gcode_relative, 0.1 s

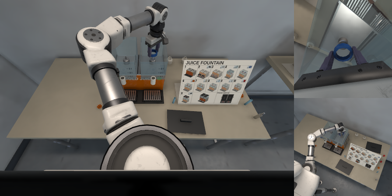R 867 -39 256, 8 7 -99, -70 71 0, 57. Base. Head 0 58. Camera 239 0 725, 53 0 -85, 0 -100 0

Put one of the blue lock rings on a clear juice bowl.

G91 G1 X0.4 Y-0.1 Z-3.7 A0.0 B0.0 C0.0 S46.7
